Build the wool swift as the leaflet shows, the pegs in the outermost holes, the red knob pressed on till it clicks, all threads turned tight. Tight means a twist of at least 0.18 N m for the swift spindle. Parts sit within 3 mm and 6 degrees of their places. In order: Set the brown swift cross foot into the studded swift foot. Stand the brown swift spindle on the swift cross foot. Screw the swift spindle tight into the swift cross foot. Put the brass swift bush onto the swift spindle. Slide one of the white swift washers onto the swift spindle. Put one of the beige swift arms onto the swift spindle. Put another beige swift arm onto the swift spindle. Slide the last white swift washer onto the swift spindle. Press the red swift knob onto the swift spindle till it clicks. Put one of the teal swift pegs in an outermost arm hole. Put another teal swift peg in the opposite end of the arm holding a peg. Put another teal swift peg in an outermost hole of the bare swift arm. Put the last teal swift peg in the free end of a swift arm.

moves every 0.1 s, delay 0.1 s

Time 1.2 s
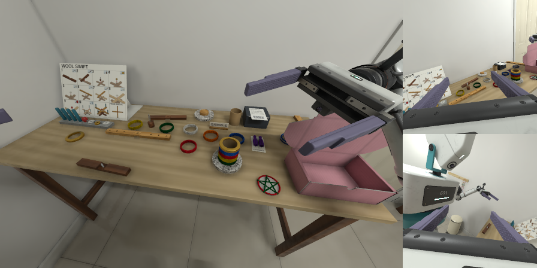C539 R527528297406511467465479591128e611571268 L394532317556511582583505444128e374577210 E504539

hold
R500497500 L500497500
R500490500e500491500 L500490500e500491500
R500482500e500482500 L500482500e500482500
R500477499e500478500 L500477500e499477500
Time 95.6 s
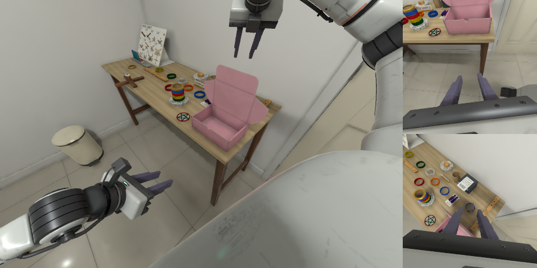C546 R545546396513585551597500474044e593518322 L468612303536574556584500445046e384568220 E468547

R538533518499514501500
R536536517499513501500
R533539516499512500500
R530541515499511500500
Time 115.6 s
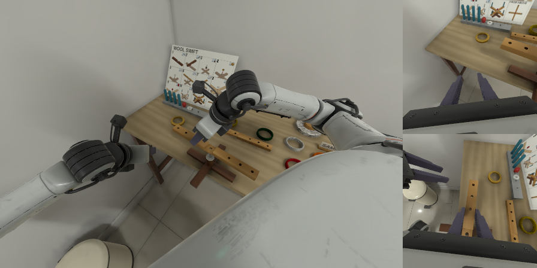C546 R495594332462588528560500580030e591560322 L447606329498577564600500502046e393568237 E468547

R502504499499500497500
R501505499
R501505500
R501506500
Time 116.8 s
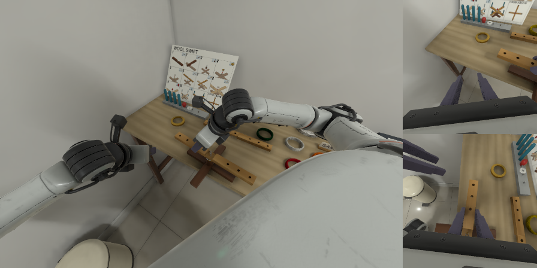C546 R496605332464589527560499580030e592564320 L447606329498577564600500502046e393568237 E468547

R500502500
hold
hold
R500502500500500500512
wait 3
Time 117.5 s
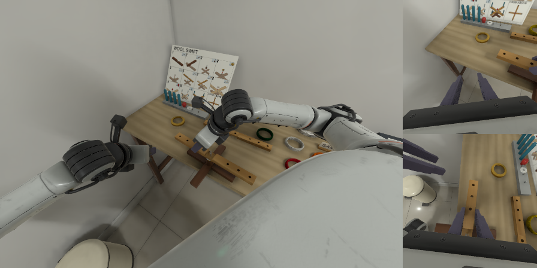C546 R496605332465590527560499580035e592564320 L447606329498577564600500502046e393568237 E468547

hold
hold
R501498499
R502495498
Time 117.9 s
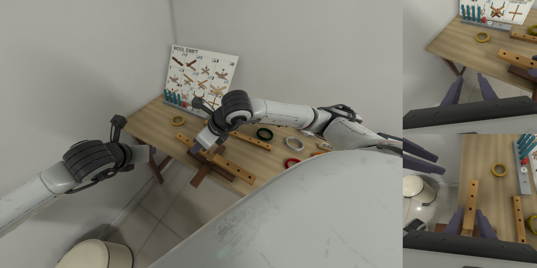C546 R496605332465589527560500580042e592564320 L447606329498577564600500502046e393568237 E468547

R504491497
R505488496
R507484496
R508480494
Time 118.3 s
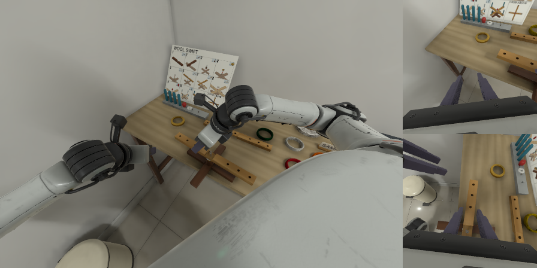C546 R498600330464589527560499580042e594561320 L448606329498577564600500502046e393568237 E468547

R513480499500500500494
R523482511501499501500
R530492521501498502500
R534504529501497503500
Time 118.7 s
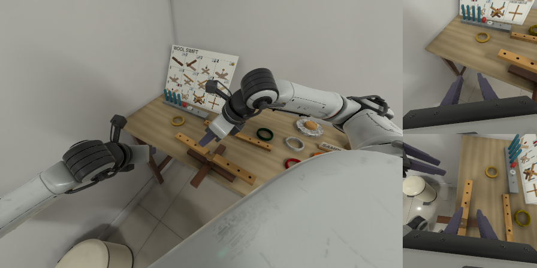C546 R507593334463589528559499581036e605551314 L447606329498577564600500502046e393568237 E468547

R534513534501497503500
R533517536502497503500
R532520536502497503500
R532522536502498503500
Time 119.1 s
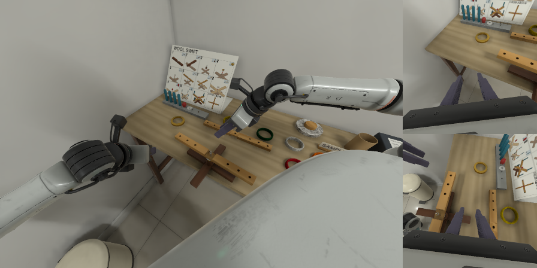C546 R522600349458586527555500584036e619533300 L447606329499577564600500502046e393568237 E468547

R531521534503498503500
R528519531503498503500e505493492
R523515525502498502500
R515509517501498501500
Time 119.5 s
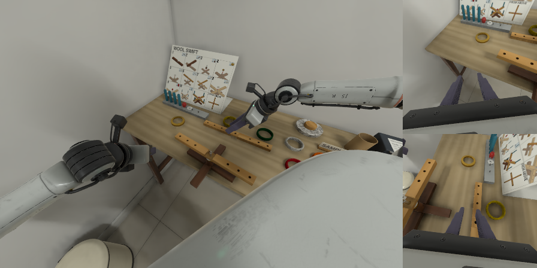C546 R534609363453583529553500585036e620529297 L447606329498577564600500502046e393568237 E468547

R509506509
R504502505
R502501502
hold
